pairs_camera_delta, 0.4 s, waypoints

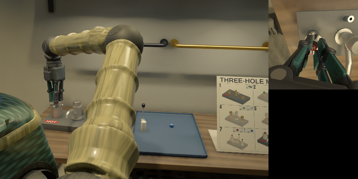R -356 36 1216, -3 95 30, 87 17 -47, 13. Base. Camera 536, 2 -95 -30

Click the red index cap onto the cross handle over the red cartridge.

position x=-1 y=+4 z=+1 grip=-13
